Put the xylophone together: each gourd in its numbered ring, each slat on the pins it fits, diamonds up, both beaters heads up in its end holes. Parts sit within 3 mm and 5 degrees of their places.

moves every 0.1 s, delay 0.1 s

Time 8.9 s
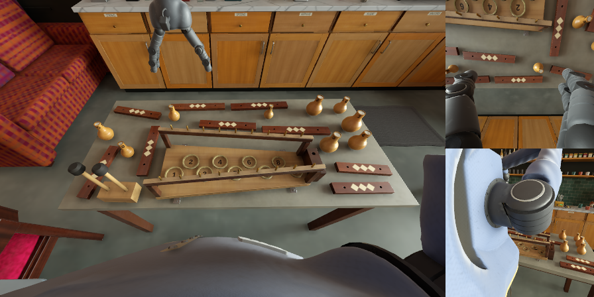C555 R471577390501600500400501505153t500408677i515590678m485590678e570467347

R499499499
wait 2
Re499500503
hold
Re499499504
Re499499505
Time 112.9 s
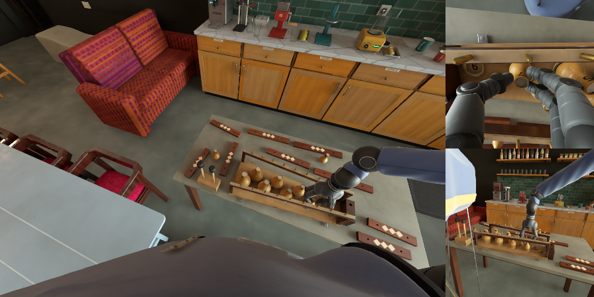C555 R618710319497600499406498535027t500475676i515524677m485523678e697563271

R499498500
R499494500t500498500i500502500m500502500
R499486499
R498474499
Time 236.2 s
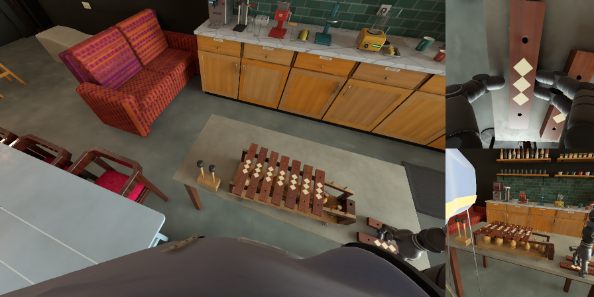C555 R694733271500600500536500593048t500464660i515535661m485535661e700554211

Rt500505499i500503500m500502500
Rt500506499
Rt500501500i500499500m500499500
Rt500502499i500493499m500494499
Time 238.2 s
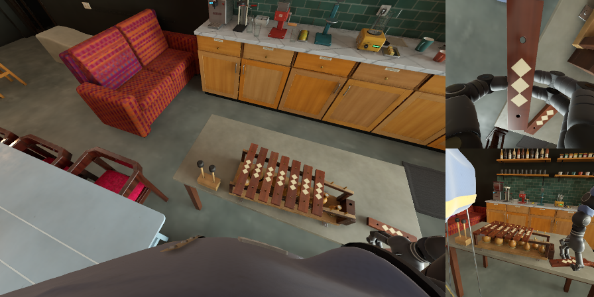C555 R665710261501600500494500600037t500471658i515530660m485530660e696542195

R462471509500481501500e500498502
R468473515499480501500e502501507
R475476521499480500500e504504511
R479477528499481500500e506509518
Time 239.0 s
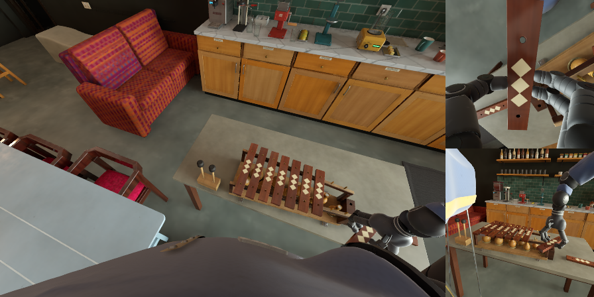C555 R644689280500600500441500581037t500471658i515530660m485530660e698544204

R486473548499481500500
R486473548499480500500
R486475546500480500500
R489481539500481499500
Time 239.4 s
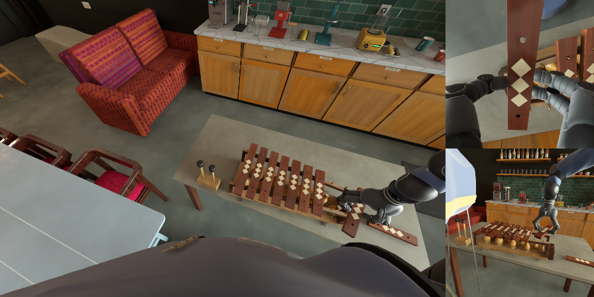C555 R639679300499600500421499561037t500471658i515530660m485530660e701550220

R491488531500482499500
R492496526500485500500
R492503524500490500500
R493516521500495499500
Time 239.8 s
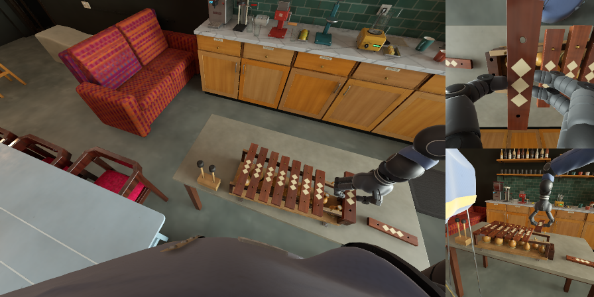C555 R636675313499600500408499540037t500471658i515530660m485530660e702554234

R494527516
R496527509501500500500
R498520502
R499509498
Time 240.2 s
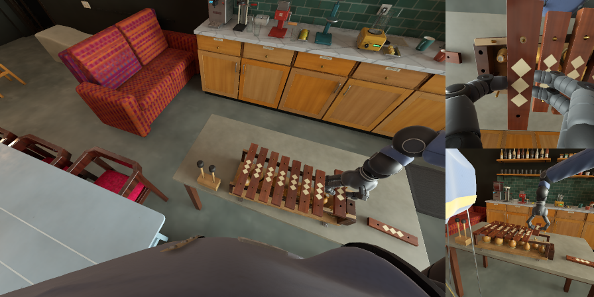C555 R634687319500600499407500538037t500471658i515530660m485530660e701559245

hold
hold
R499498500
hold
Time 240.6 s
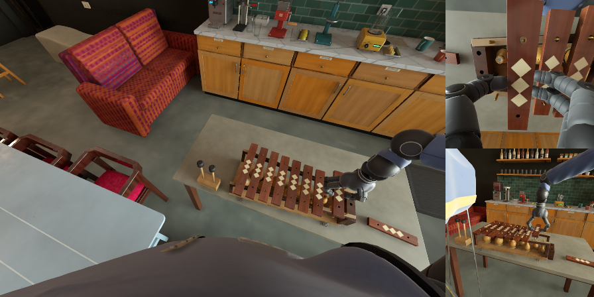C555 R634687319499600500407499538037t500471658i515530660m485530660e702559246

hold
R498499499
R497501499
R497503500500499500500
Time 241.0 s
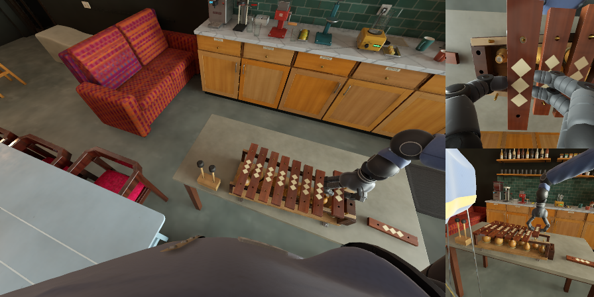C555 R634688319499600500407499538037t500471658i515530660m485530660e701560246

R497504500e499499505
R497504500
R498504500500500500500
R499504499
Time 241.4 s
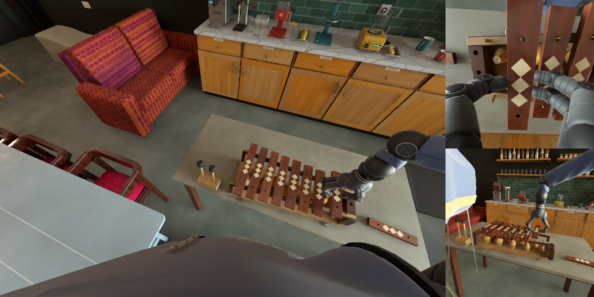C555 R633690319499600500407499537037t500471658i515530660m485530660e701559248

R499504499
R498504499
R498504499
R499504499
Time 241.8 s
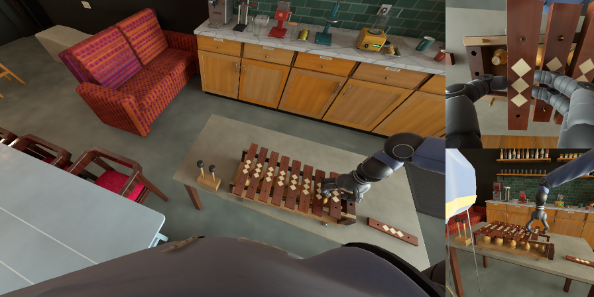C555 R633693319499600499407500537037t500471658i515530660m485530660e701560249

R499504499
R499504499
R499504499
R499502499
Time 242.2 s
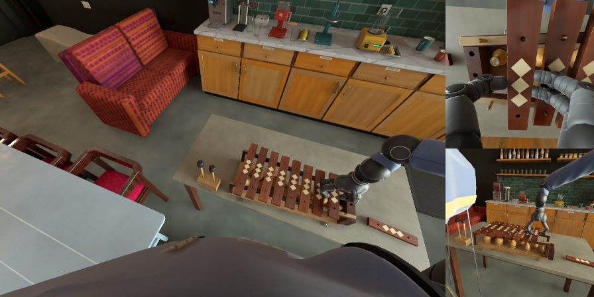C555 R633695319499600500407500537037t500471658i515530660m485530659e701561250

hold
R499498499
hold
hold
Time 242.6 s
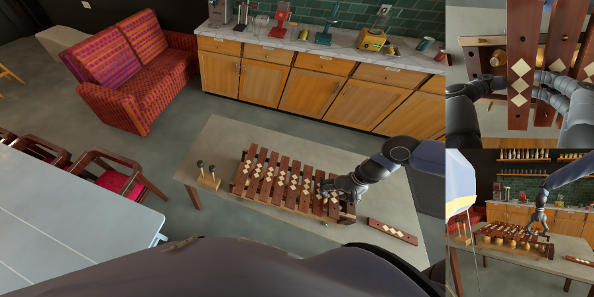C555 R633695319499600500407499537037t500471658i515530660m485530659e701561250

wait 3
R498497499t500505498i500495498m500496499
R498496499t500501500i500499500m500499500
R499495499t500499500i500501500m500501500
R499495499t500497500i500503500m500503500
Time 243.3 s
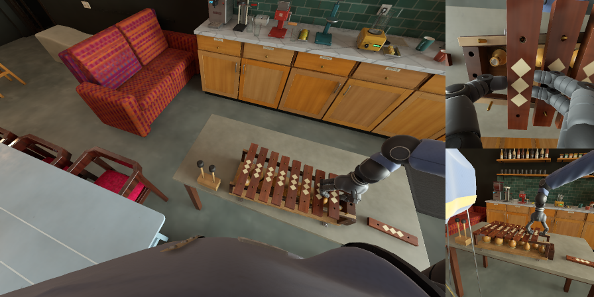C555 R633695319499600500407499537039t500470659i515530660m485531660e701561250

Rt500496500i500504500m500504501
Ri500504501m500504502
Rt500497501m500502501
Rt500497501
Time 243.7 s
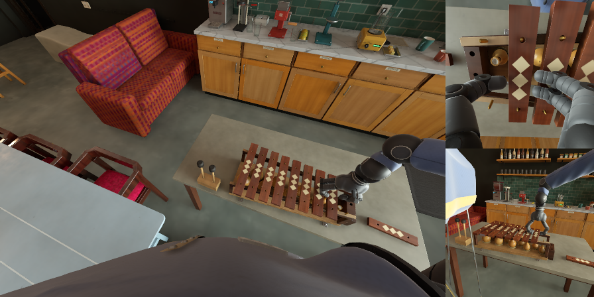C555 R633694319499600500407499537046t500466659i515534660m485535661e701561250

R499497499i500501501m500501500
R500490499
R502482498
R508476495
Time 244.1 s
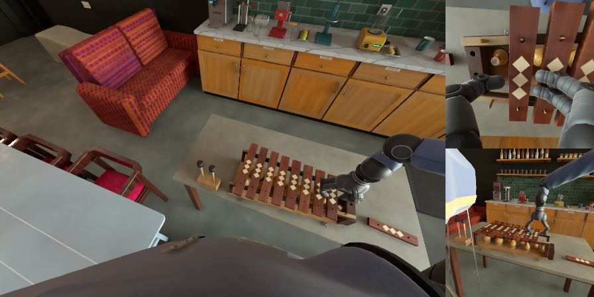C555 R633693319499600500407500537050t500463660i515535661m485535661e701560249

R514474493500499499500
R517482491500494500500
R517493491499488500500
R520501492499484499500
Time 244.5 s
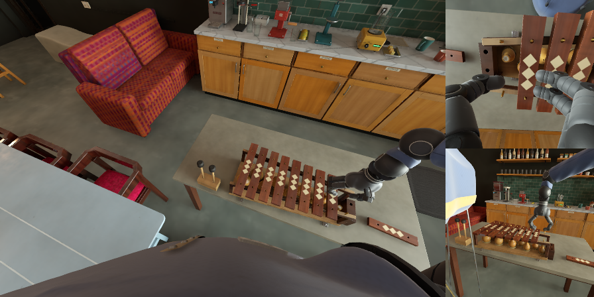C555 R640684317499600500405499532050t500463660i515536662m485535661e702556238

R523505491500482499500
R529509487500480500500
R533511484500480500500
R536512484501481499500
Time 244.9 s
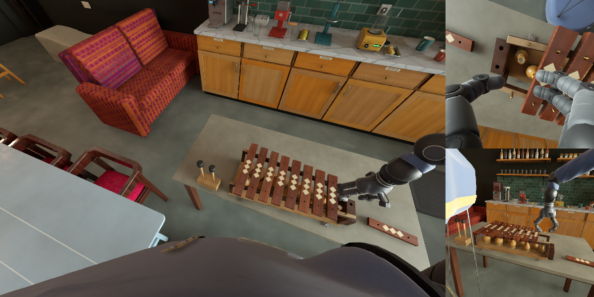C555 R648686313499600499400500509050t500463660i515536662m485535661e702554232

R536512484501481499500
R536512485501480499500
R536513485500480500500e498495479
R535513484500481500500e498496480
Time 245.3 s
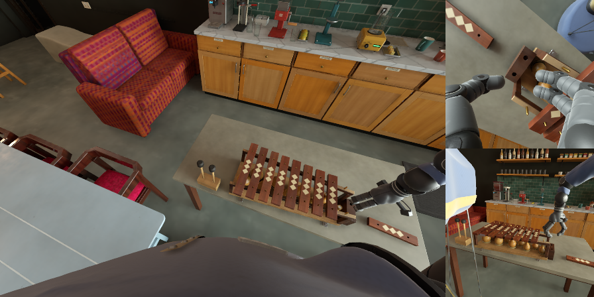C555 R664692308500600500402500481050t500463660i515536662m485535661e701550222

R536512484500481499500e499497482
R536511484501481499500e498494486
R535512485501481499500e498493488
R535514483501480499500e499497491
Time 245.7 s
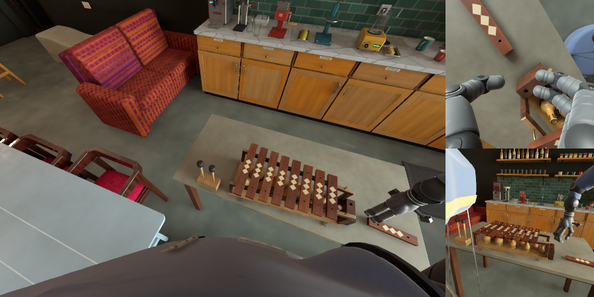C555 R681699301500600499413499451050t500463660i515536662m485535661e700548214

R536513485500480499500
R536512485500481499500
R534512484500481499500
R530511486501480500500
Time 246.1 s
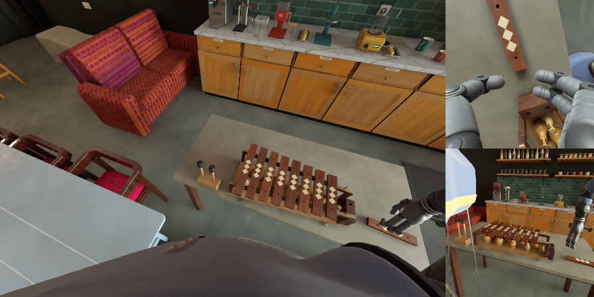C555 R696706295500600499430500428050t500463660i515536662m485535661e700547212

R525510488501481500500
R522512490501483499500
R520516491501486499500
R518526492500492499500
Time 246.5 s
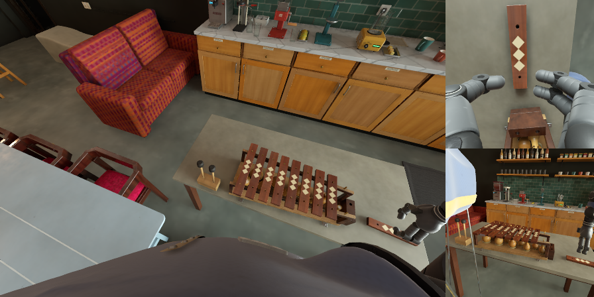C555 R707712290500600500451500413050t500463660i515536662m485535661e700547213

R516533493500497499500
R509531495
R504520498
R499509498
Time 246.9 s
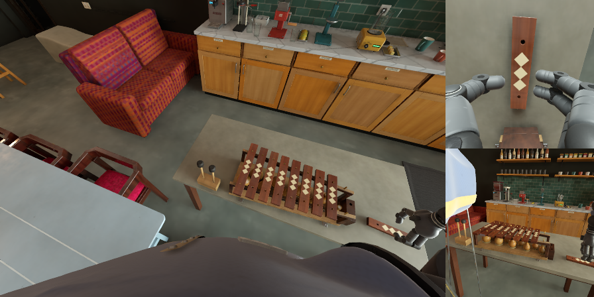C555 R713724288500600500456500410050t500463660i515536662m485535661e701551221

hold
hold
hold
hold
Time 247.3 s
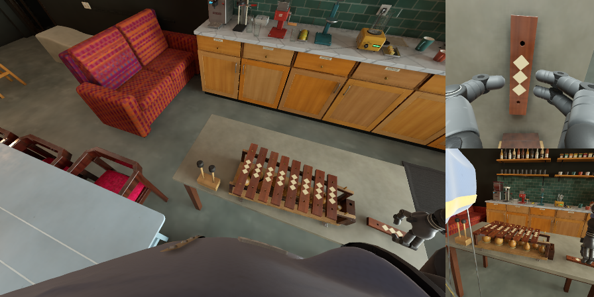C555 R713726287500600500456500410050t500463660i515536662m485535661e701551221

hold
R500499500
hold
R499498500
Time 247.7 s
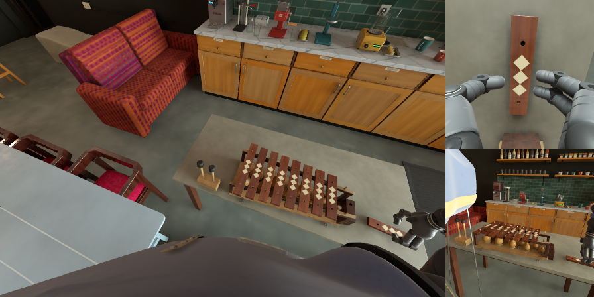C555 R713726288500600500456500410050t500463660i515536662m485535661e701551221

hold
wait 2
R498503498
R497508497
R497513498500500501500
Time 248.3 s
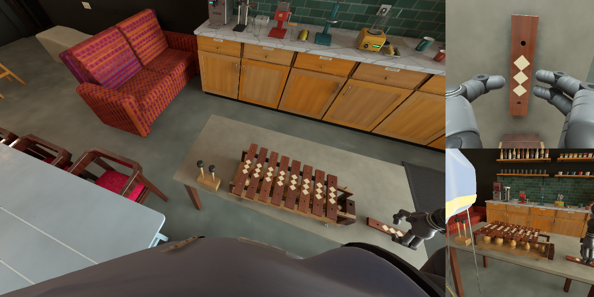C555 R713727288500600500456500410050t500463660i515536662m485535661e701551222

R498515499
R498512499500500500500
R499507499
R499502499
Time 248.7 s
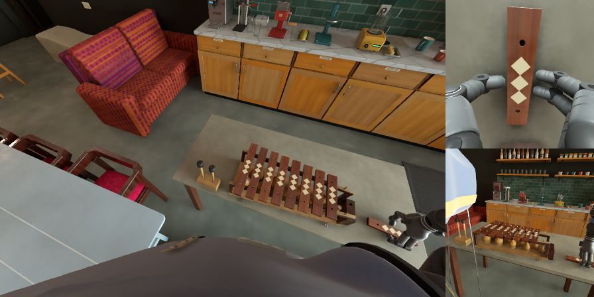C555 R712733287500600500456500410050t500463660i515536662m485535661e701554226

hold
hold
hold
R499500499t500505499i500495499m500495499
hold
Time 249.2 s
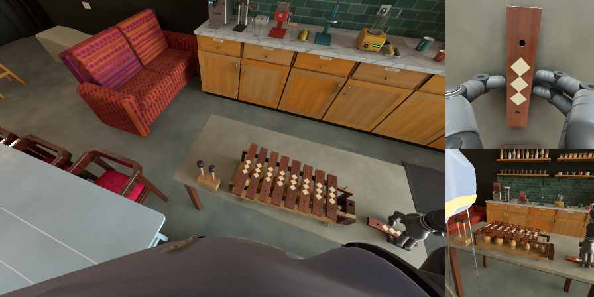C555 R713733287500600500456500410050t500463660i515535661m485535661e702555227

R499500500
Rt500505500i500494500m500494500
Rt500501500i500495500m500495500
Rt500501500i500499500m500499500
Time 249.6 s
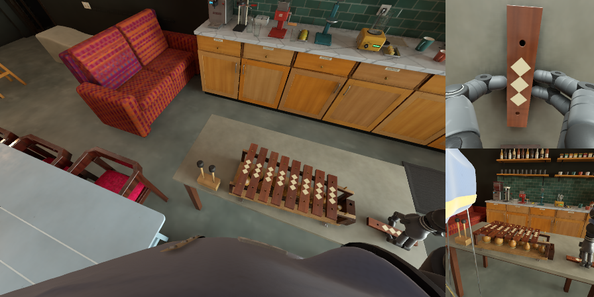C555 R713734287500600500456500410039t500468659i515530660m485530660e702555227

Rt500505497i500497498m500497498
Rt500510496i500494497m500495497
Rt500513495i500492497m500492497
Rt500511496i500492497m500492497
Rt500511496i500491497m500491497
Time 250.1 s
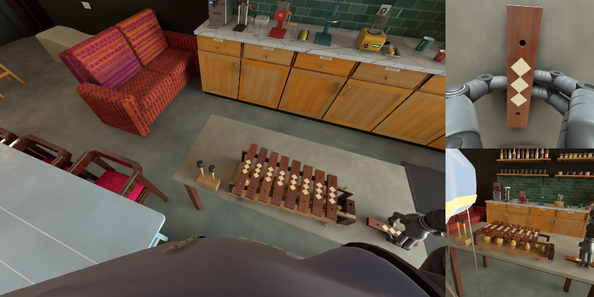C555 R712734287500600500456500410037t500470658i515529660m485529660e701555227

R498497499
R498490498
R496482498500501500500
R491476496500504500500e499492484
R484474493500509500500e499492481
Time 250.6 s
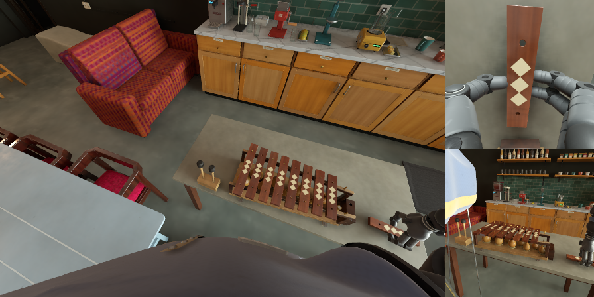C555 R711730287500600500455500411037t500470659i515529660m485529660e701553224

R475474490500514500500e498491476
R468474488500518500500
R464476487500519500500
R462475489500520500500
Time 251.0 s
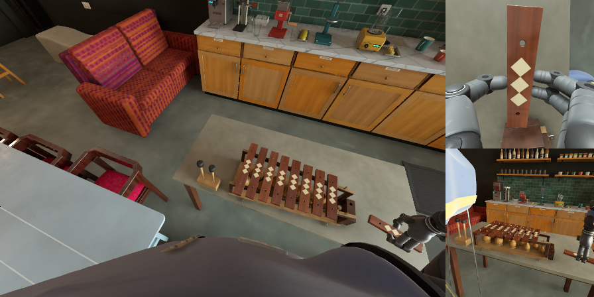C555 R701719283501600500437501423037t500470659i515529660m485529660e700548214

R461473493500520501500
R461472499500519501500
R466474504500519501500
R470477509499519501500
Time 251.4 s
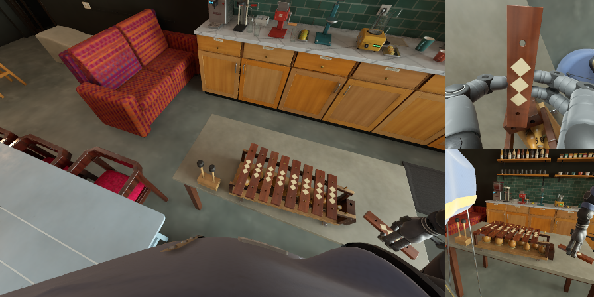C555 R684707282501600501416501446037t500470659i515529660m485529660e698543205

R473478514499520501500e501505503
R473478519500520501500e502509507
R473477523500519500500e502507509
R472476525500519500500
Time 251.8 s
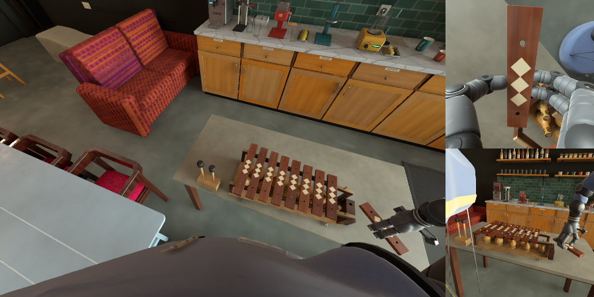C555 R674700288500600500405500469037t500470659i515529660m485529660e698545205

R471476525499519501500
R471474528500520501500
R471475527500520500500
R471476526500519500500
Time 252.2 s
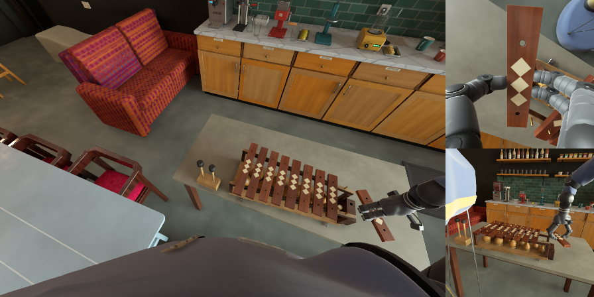C555 R663689299500600501400500497037t500470659i515529660m485529660e700547212

R472477525500519500500
R474479523499519501500
R480485518499518501500
R486492512500516500500
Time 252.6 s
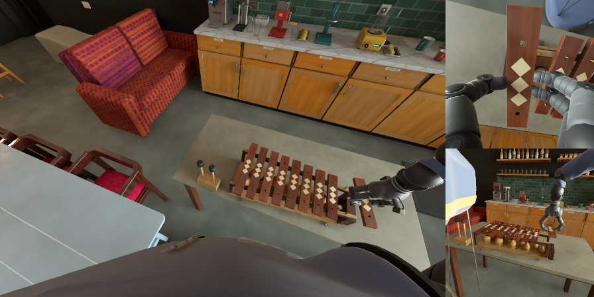C555 R653681309500600500403500525037t500470659i515529660m485529660e701550222

R487503510500510500500
R486511511
R489516509
R495515504
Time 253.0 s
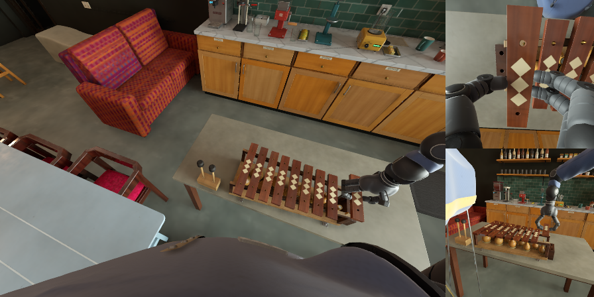C555 R647683314500600500407500536037t500470659i515529660m485529660e702553231

R498508500
R499501498
hold
hold
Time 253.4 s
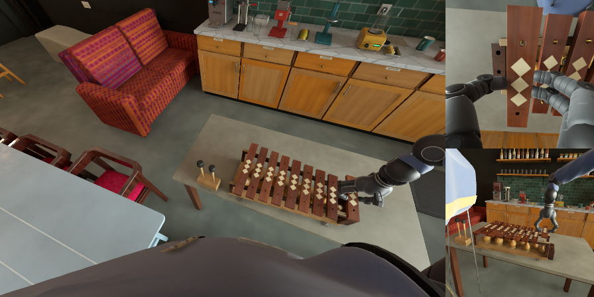C555 R647687314500600500407500536037t500470659i515529660m485529660e702555234

hold
hold
R499500500
R499502499
R499503499500501499500
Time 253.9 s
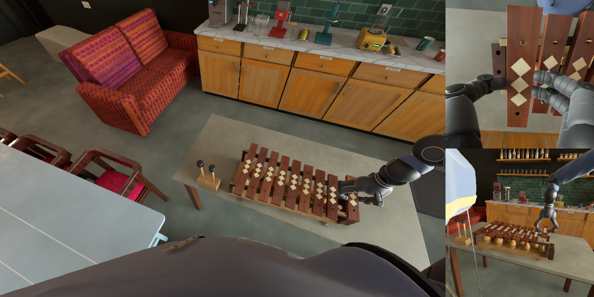C555 R647687314500600500407500536037t500470659i515529660m485529660e702555234

R498504499
R498504499
R499504499
R499504500
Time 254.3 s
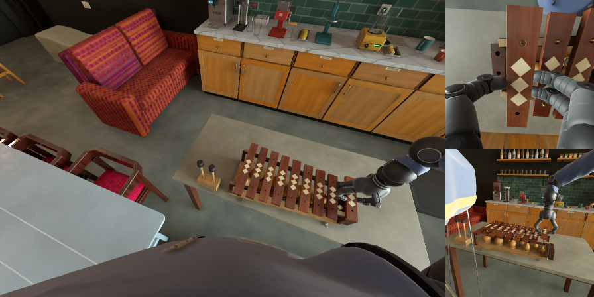C555 R647689314501600499407501537037t500470659i515529660m485529660e702555235

R498504500500500499500
R498504499
R498504499
R499504499
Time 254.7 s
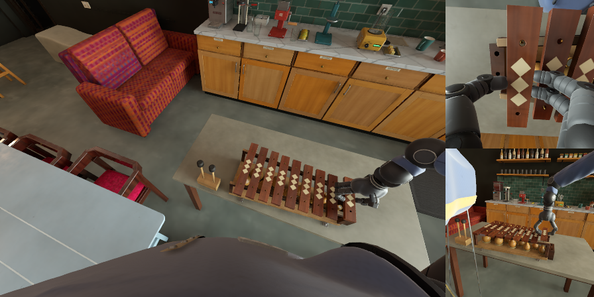C555 R647692314502600499407502537037t500470659i515529660m485529660e702556237

R499504499
R499504498
hold
hold
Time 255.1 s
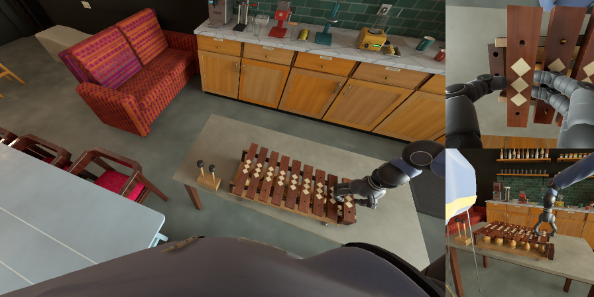C555 R647694314502600499407502537037t500470659i515529660m485529660e702557238

hold
R499497500t500508496i500494498m500494498
R499496500t500503499i500498500m500498500
R499495499t500499500i500501500m500501500
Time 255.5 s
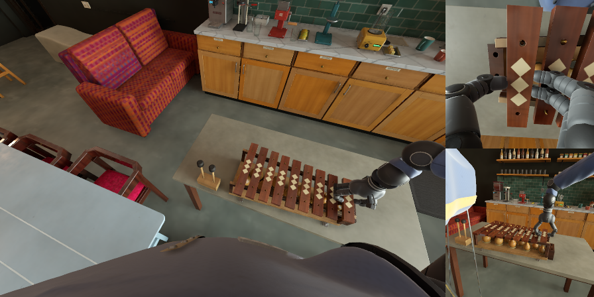C555 R647694314502600499407502537037t500470658i515529660m485529660e702557238

R499495499t500498500i500502500m500502500
Rt500497500i500503499m500503499
Rt500496500i500504500m500504500
Rt500496501i500504501m500504501
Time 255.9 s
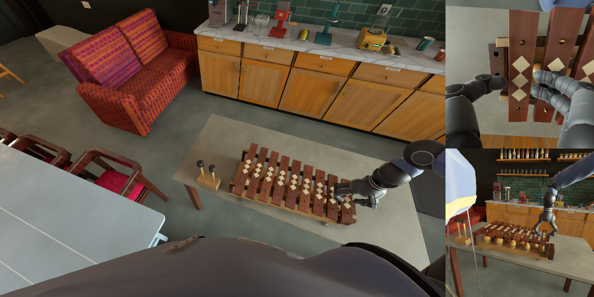C555 R647693314502600499407502537044t500467659i515533660m485533660e702557237

Ri500503502
Rt500498501m500501501
hold
R499498498
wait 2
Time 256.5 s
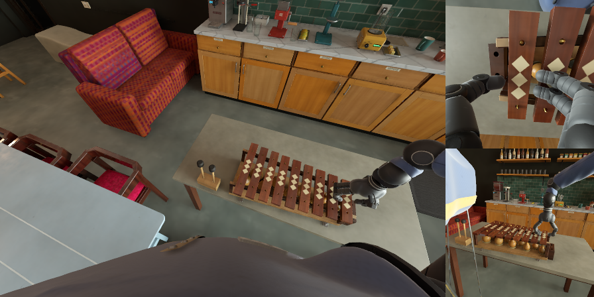C555 R647693314502600499407502537050t500463660i515536662m485535661e702557237

R498499499
hold
hold
R499493499
R499487499
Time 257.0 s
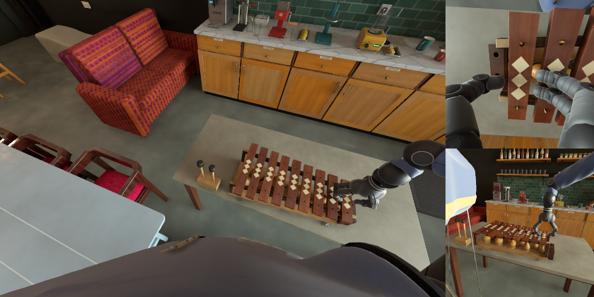C555 R647693314502600499407502537050t500463660i515536662m485535661e702556237

R499480499
R498478499
R498480499
R499485499
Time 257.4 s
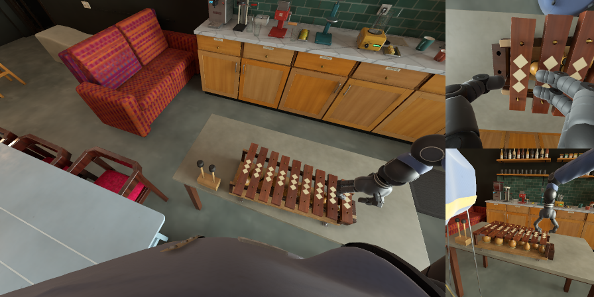C555 R647685314502600500407502537050t500463660i515536662m485535661e702554234

hold
hold
R499499499
hold
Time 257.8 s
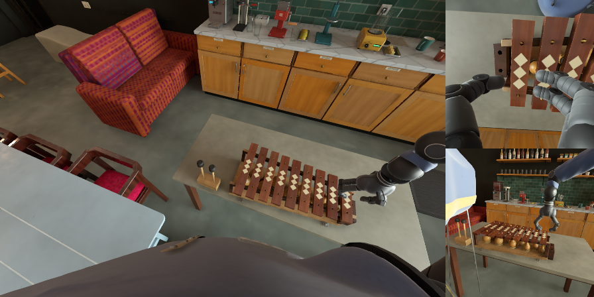C555 R647683314502600500407502537050t500463660i515536662m485535661e702554233

Rm500501501
Rt500494506i500507506m500507506
Rt500479515i500524515m500524515
Rt500460518i500536517m500536517
Rt500456510i500540510m500541510
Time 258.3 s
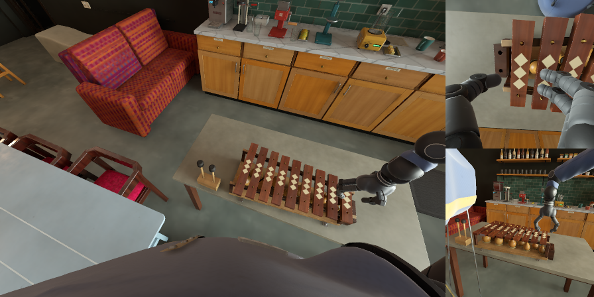C555 R647683314502600499407502537094t500442675i515559676m485558676e702554233

Rt500471503m500526503
Rt500485499
Rt500493498i500509499m500509499
Rt500495498m500506499
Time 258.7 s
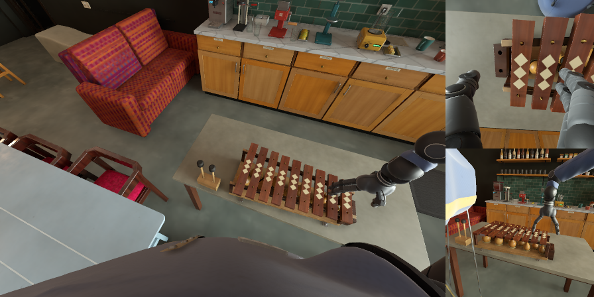C555 R647683314502600499407502537153t500411678i515586679m485586679e702554233

R497498499t500502499i500497499m500496499
R491497501500498500500t500512500i500489500m500488500
R482496503501496500500i500489500m500488500
R469495506501494500500t500511500i500490500m500489500
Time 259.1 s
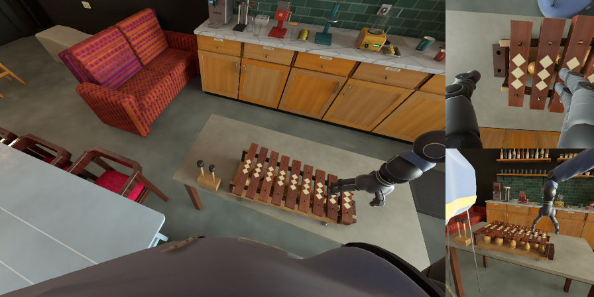C555 R645683315501600500406501535141t500417677i515581679m485580678e702554234

R458494509502492500500t500507500i500489500m500489500
R449493511502491501500t500506500i500490500m500489500e498508537
R445492512502490501500t500506500i500490500m500489500
R441491513502489501500t500506500i500490500m500489500
